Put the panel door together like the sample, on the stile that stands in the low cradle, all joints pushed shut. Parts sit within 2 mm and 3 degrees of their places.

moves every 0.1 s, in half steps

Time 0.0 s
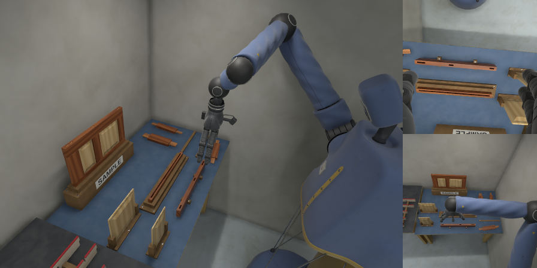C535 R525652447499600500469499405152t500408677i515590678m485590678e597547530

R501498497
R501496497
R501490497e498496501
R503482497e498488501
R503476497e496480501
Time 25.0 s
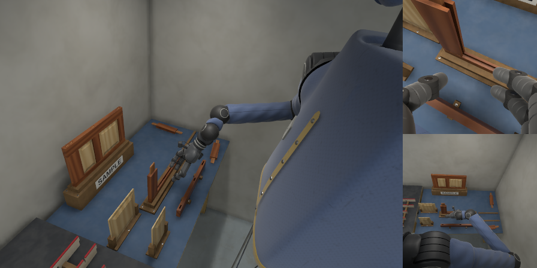C535 R492703458448585489492508599067t500455676i515544678m485544678e638635510

R533500545506474478500e480514499
R544500562508466476500e470450550
R555502579509458473500
R564504591511454474500
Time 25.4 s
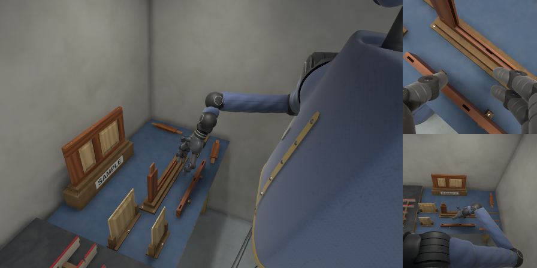C535 R502704473466593484468505595067t500455676i515544678m485544678e635631515

R570504597512452476500
R573506598512452480500
R573510598510454483500
R573514598512456487500
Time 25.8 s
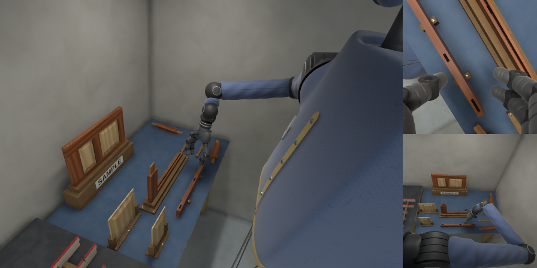C535 R515706491482597483442503581067t500455676i515544678m485544678e635612525

R570516597511458489500e522428524
R570518597512458491500e523432519
R570522597512460493500
R570524597512460493500
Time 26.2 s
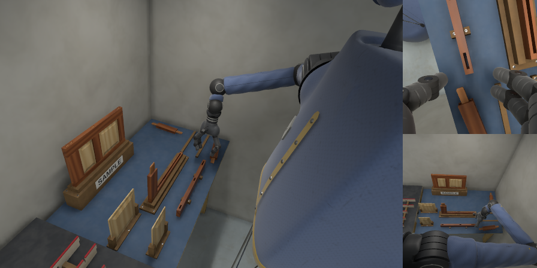C535 R532711514494599488418502558067t500455676i515544678m485544678e640597530

R570528595513462495500
R566534592514462497500
R562540587514464497500
R552544572512466497500
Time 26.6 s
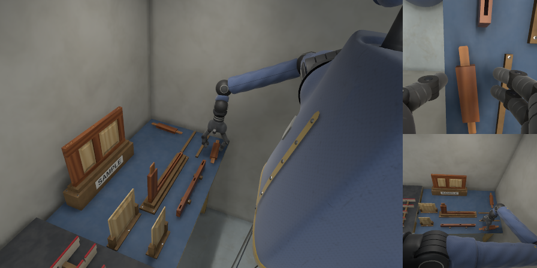C535 R544718532498600494407501537067t500455676i515544678m485544678e642584532

R536546554512472497500
R521534531510480498500
R509514512
hold
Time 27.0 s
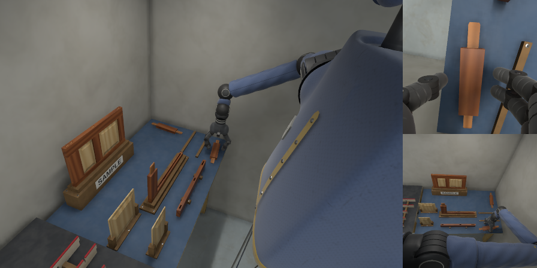C535 R549725540500600500402500522067t500455676i515544678m485544678e643585532

hold
hold
R501498497
R502500499
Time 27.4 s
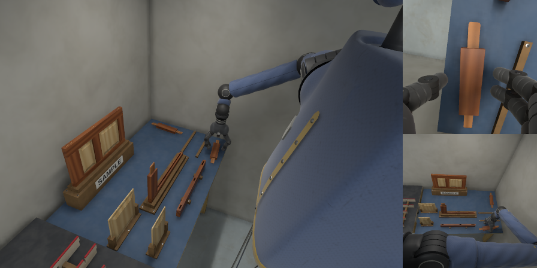C535 R549725540500600500403500522067t500455676i515544678m485544678e643585532

R504512516t500504500i500497500m500497500
R504526531t500502500i500498500m500498500
R502534527t500506500i500495500m500496500
R503532514t500503500i500497500
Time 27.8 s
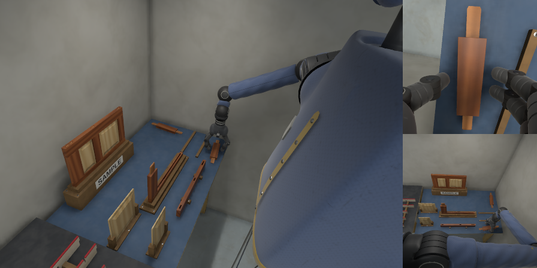C535 R549731546500600500403500523060t500459676i515541678m485541678e643591531

R501528504t500505500i500495500m500495500
R501526497t500505500i500495500m500495500
R501520497t500505500i500495500m500495500
R501514497t500505500i500495500m500495500
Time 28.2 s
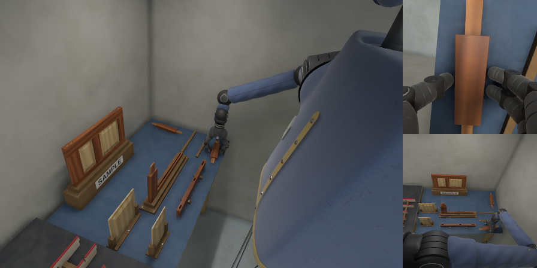C535 R549737546500600500403500522049t500464676i515536678m485536678e643597529

R501506497t500505500i500495500m500495500
Rt500505500i500495500m500496500
Rt500505500i500495500m500496500
Rt500499500i500495500m500501500
Rt500505498i500496499m500497499
Rt500513496i500490498m500490498
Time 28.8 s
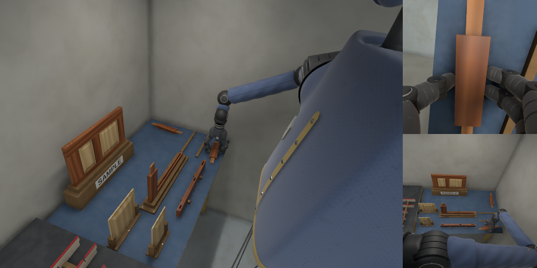C535 R549737546499600500403500522042t500468676i515533678m485533678e643598529

R506498498t500522493i500484496m500484496
R506482498t500522493i500483496m500483496
R499460498500502500500i500482495m500482495
R478432494494512500500
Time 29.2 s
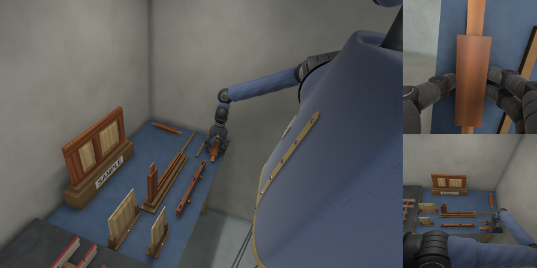C535 R549734546500600500403500523039t500470676i515532678m485532678e643594530

R459418484486526503500
R434420470484536515500e504498499
R420434456486540525500e528520483
R426450449489536532500e554550462
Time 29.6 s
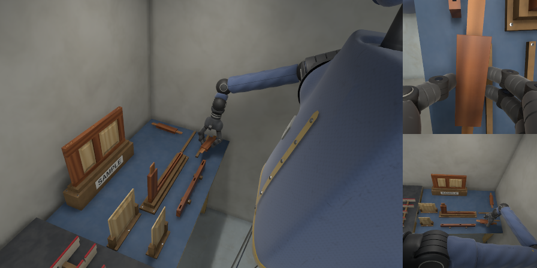C535 R537719540489599492411494544039t500470676i515532678m485532678e645592530

R436458452492532535500e567566448
R444464451493528537500e577578433
R444464445493528543500e581578423
R443466437493528548500e584558424
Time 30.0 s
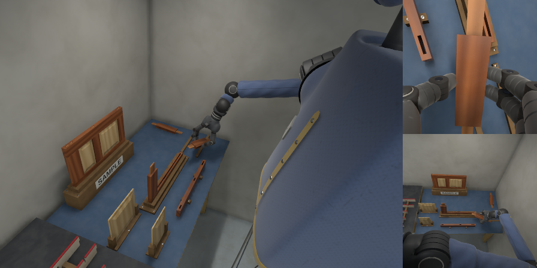C535 R521711529458591492429473565039t500470676i515532678m485532678e659605518

R444466429493528552500e584532430
R445466425492528557500e581520432
R450468421489528558500e574522432
R453468418487526559500e562532433
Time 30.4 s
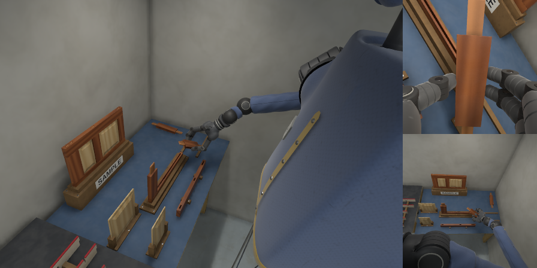C535 R509704514427568498457456579039t500470676i515532678m485532678e674610505

R456468414485526560500e547544434
R459470413482526559500e533556436
R462472408478528558500e517570435
R465474404474528555500e501584433
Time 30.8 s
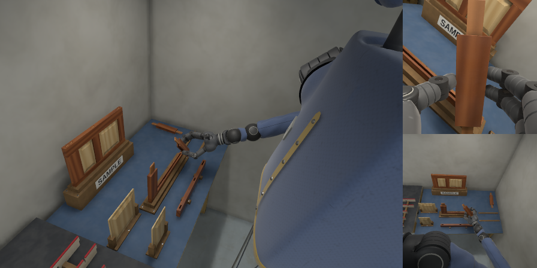C535 R500697496407536507491458590039t500470676i515532678m485532677e680620493

R466476402471528552500e490594431
R468478403470530548500e478600429
R472480406466530544500e467602427
R474484411466530539500e461600427
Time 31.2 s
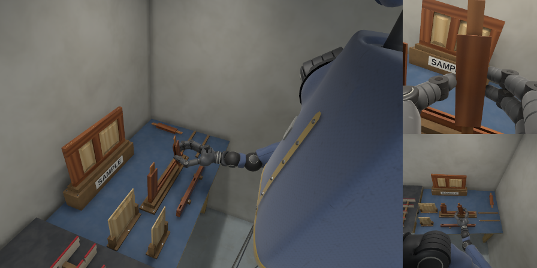C535 R494693480403510521518478596039t500470676i515532678m485532677e677640479

R475494432469526530500e466592419
R479502457474522521500e476578417
R487502479485512512500e489544444
R495500493495504504500
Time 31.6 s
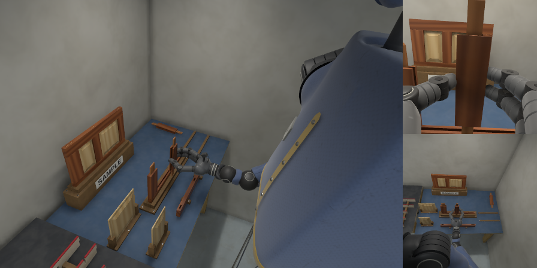C535 R490692470406499535535500594039t500470676i515532678m485532677e671656463

hold
hold
R486502503
R471506507
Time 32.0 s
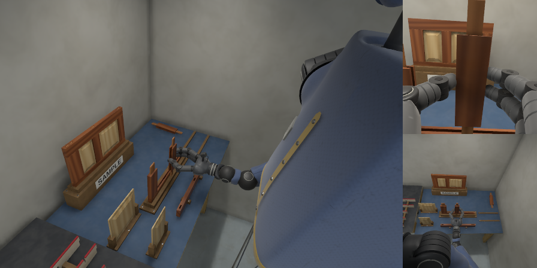C535 R488693471406500534534500594039t500470676i515532678m485532677e670657463

R461508509
R464508508
R474508506
R488508503
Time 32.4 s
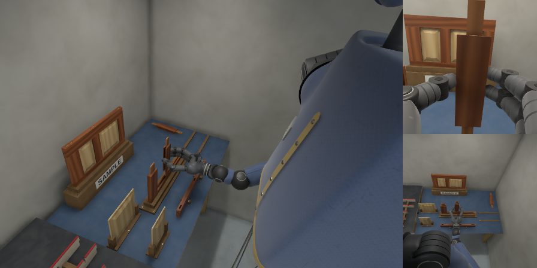C535 R481695473406500535535500594039t500470676i515532678m485532677e665661462

R496510500
R499512498
R501512497
R501512497
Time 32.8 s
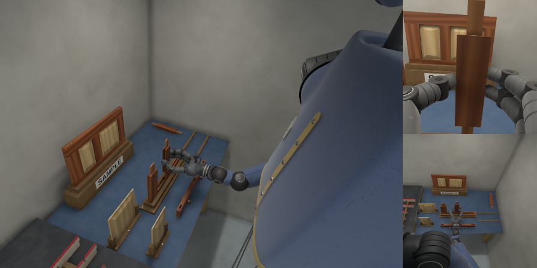C535 R481698473406500534534500594039t500470676i515532678m485532677e664662462

R501514497
R501520497
R501524497500500500500e494504500
R501528497
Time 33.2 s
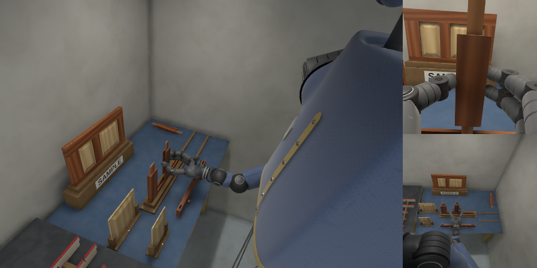C535 R481702473406499534534500594039t500470676i515532678m485532677e663663461

R499530498
R499530496
R499528496
R501526497
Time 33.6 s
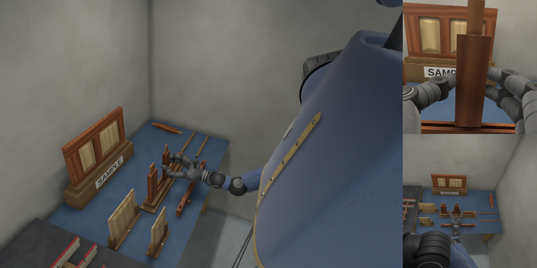C535 R481707473406499534534500594039t500470676i515532678m485532677e662664459

R501524497
R501522497
R501514497
hold
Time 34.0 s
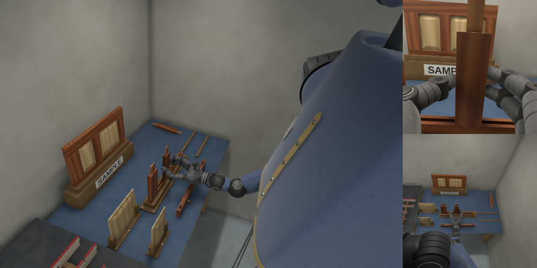C535 R481709473406499534534500594039t500470676i515532678m485532677e661665458

hold
R501506497
R501502497t500516495i500487497m500487497
Rt500505499i500495499m500495499
Rt500499500i500501500m500501500
